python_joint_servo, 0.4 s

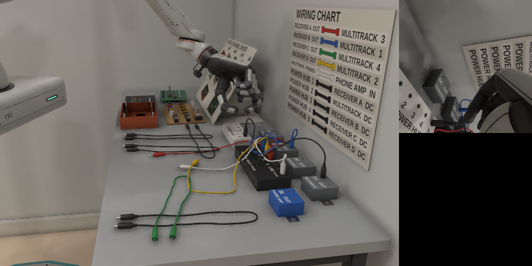R joints -49 55 83 -94 65 58, 649 352 104, 22 -63 -74, 97 25 7, 4, tips 24 48 155, 25 86 157, 9 61 101, -14 58 87, -31 57 80. Torso joints 589. Base. Camera 748 -704 422, -20 92 -34, 98 21 0
arm.servo_j([-0.851, 0.953, 1.449, -1.637, 1.139, 1.009])
arm.gripper.move(0.004)
arm.move_thumb(0.024, 0.048, 0.155)
arm.move_index(0.025, 0.086, 0.157)
arm.move_middle(0.009, 0.061, 0.101)
arm.move_ring(-0.014, 0.058, 0.087)
arm.move_little(-0.031, 0.057, 0.080)
torso.move(0.589)
base.move(0.000, 0.000, 0.000)

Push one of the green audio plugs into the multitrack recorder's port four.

arm.servo_j([-0.791, 0.827, 1.516, -1.516, 1.321, 1.183])
arm.move_thumb(0.024, 0.049, 0.155)
arm.move_index(0.025, 0.085, 0.156)
arm.move_middle(0.009, 0.061, 0.104)
arm.move_ring(-0.014, 0.058, 0.093)
arm.move_little(-0.030, 0.057, 0.083)
